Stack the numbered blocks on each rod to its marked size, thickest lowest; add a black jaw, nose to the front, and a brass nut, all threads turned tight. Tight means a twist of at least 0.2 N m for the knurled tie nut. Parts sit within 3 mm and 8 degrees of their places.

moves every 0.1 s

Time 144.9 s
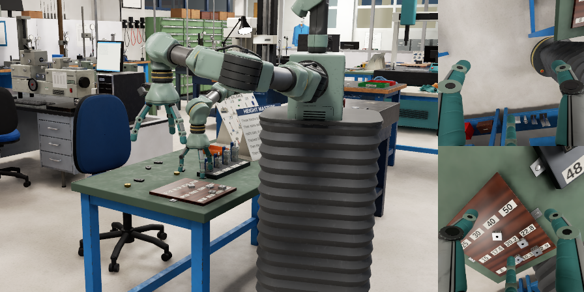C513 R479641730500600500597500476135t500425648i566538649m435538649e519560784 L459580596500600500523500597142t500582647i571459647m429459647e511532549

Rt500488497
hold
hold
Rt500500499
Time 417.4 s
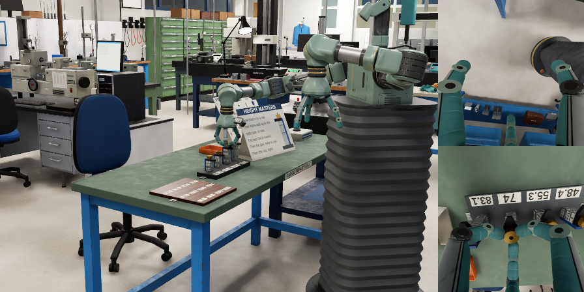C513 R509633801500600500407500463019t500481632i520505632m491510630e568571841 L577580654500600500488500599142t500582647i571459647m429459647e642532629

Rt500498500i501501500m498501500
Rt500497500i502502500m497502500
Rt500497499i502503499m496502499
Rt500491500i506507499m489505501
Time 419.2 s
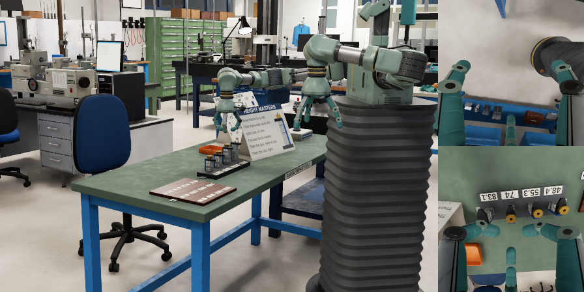C513 R509616801500600500407500464041t500472632i524514633m475515632e565559844 L577580654500600500488500599142t500582647i571459647m429459647e642532629

R503445504
R505446508500498500500
R509451517500496500500
R513458526500493500500
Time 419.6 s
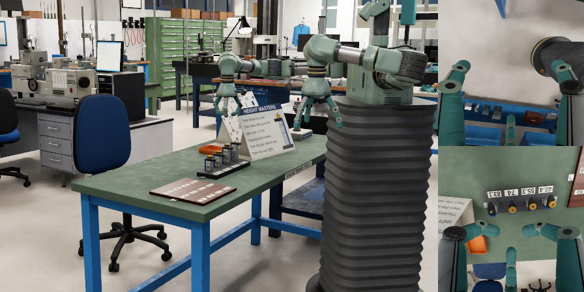C513 R510597803500600500407500463041t500472632i524514633m475515632e565549846 L577580654500600500488500599142t500582647i571459647m429459647e642532629

R519470539500489500500
R524480551500486500500
R529490559500483499500
R531495564500482499500
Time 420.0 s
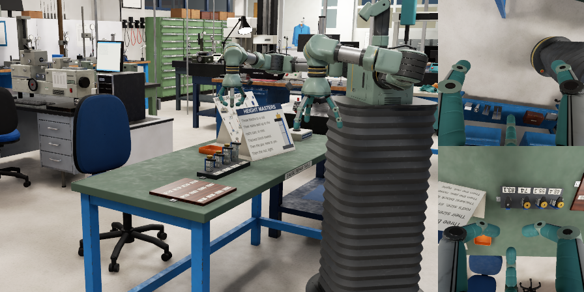C513 R516590817499600500413500450041t500472632i524514633m475515632e570544861 L577580654500600500488500599142t500582647i571459647m429459647e642532629

R532498565500481499500
R532499566500481500500
R532499565500481500500
R532499565500482500500
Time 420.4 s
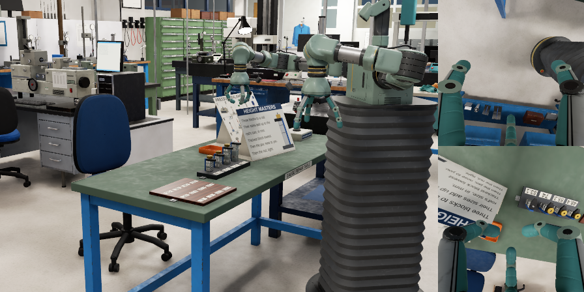C513 R526589837499600500426500433041t500472632i524514633m475515632e582543880 L577580655500600500488500599142t500582647i571459647m429459647e642532629

R532499565500482499500
R532499566500481499500
R532498566500481499500
R532498565500481500500
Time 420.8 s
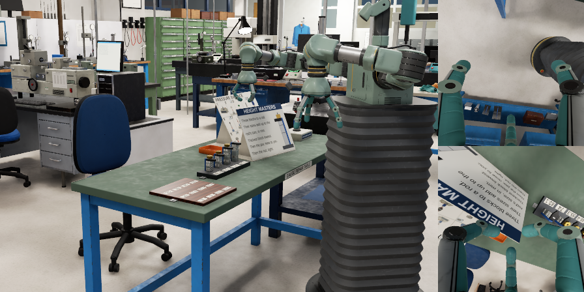C513 R536589858500600500441500419041t500472632i524514633m475515632e596542895 L577580655500600500488500599142t500582647i571459647m429459647e642532629

R532499565500481500500
R532499565500481500500
R532499565500481500500
R532499565500482500500
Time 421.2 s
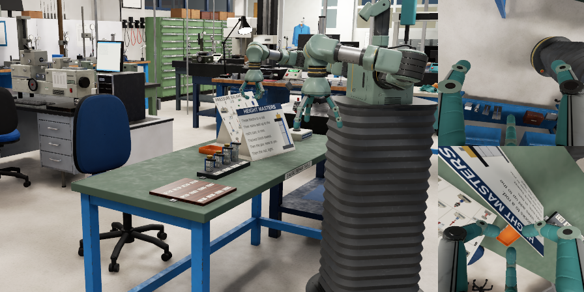C513 R546589879500600499459499409041t500472632i524514633m475515632e611542905 L577580655500600500488500599142t500582647i571459647m429459647e642532629

R532499565501482500500
R532499565501481500500
R532499564501481500500
R532499564500481499500
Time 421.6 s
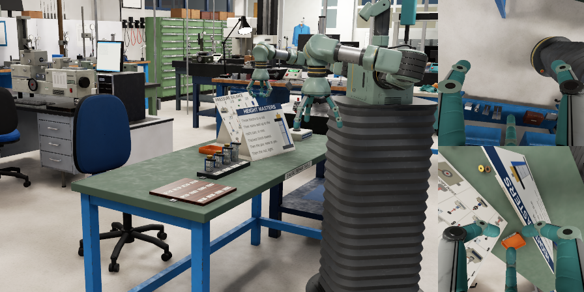C513 R556589900500600500479500402041t500472632i524514633m475515632e625542911 L577580655500600500488500599142t500582647i571459647m429459647e642532629

R532499564500481499500
R532499565500481500500
R532500564501481500500
R531502562501482500500
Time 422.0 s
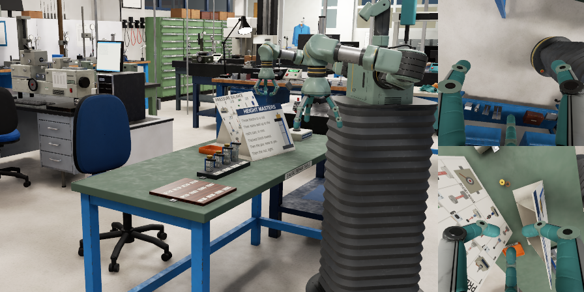C513 R565590921500600499500499400041t500472632i524514633m475515632e635543913 L577580655500600500488500599142t500582647i571459647m429459647e642532629

R527509554501484500500
R523517545501487500500
R517527533501490500500
R512534523501493500500
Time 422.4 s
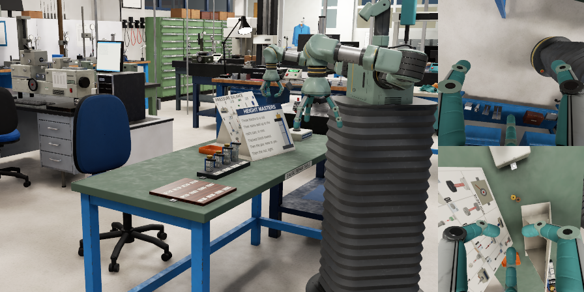C513 R573595937500600500515500401041t500472632i524514633m475515632e639544914 L577580655500600500488500599142t500582647i571459647m429459647e642532629

R508539513
R505541506
R503542502
R502542500
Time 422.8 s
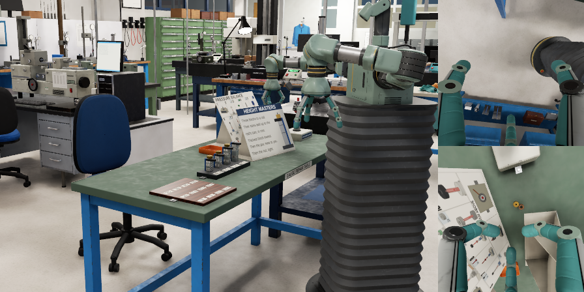C513 R575608940501600500519500402041t500472632i524514633m475515632e640545914 L577580655500600500488500599142t500582647i571459647m429459647e642532629

R501540499
R501537499
R501530499
R502523499
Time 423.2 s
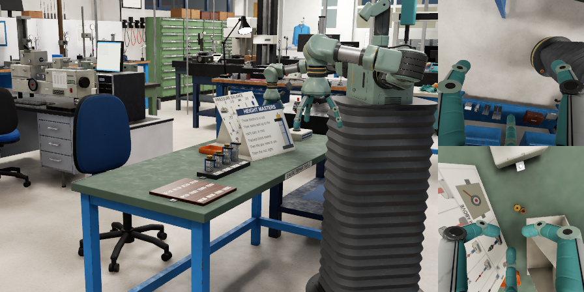C513 R575621940501600500519500402041t500472632i524514633m475515632e638547914 L577580655500600500488500599142t500582647i571459647m429459647e642532629

R501513499
hold
R501501500
hold
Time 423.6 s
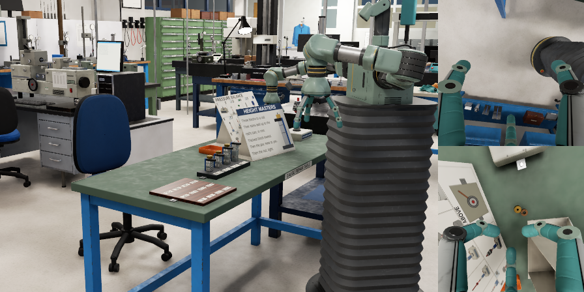C513 R575624940500600500519500402041t500472632i524514633m475515632e638547914 L577580655500600500488500599142t500582647i571459647m429459647e642532629

hold
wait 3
R501498497
hold
hold
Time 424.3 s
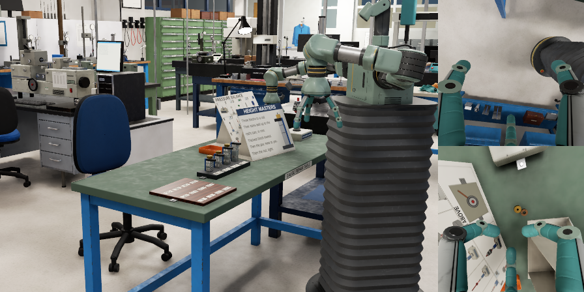C513 R575625940500600500519500402041t500472632i524514633m475515632e638547914 L577580655500600500488500599142t500582647i571459647m429459647e642532629

hold
hold
R502505498
R503514497
R504525496
